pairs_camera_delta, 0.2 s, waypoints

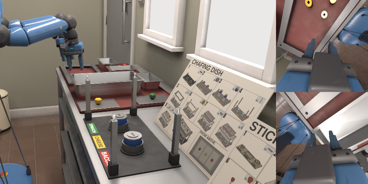R -309 -123 1445, 6 89 45, 100 -4 -6, 46. L -413 -200 1712, 12 95 28, -73 28 -62, 46. Base. Camera 490, 4 -95 -32

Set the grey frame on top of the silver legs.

R: position x=-24 y=+0 z=+49 rotation rx=-2.7 ry=-8.0 rz=-0.8 | L: position x=-21 y=-2 z=+39 rotation rx=+0.9 ry=+6.6 rz=+5.7 | base forward=+0 left=+0 turn_left=+0.0
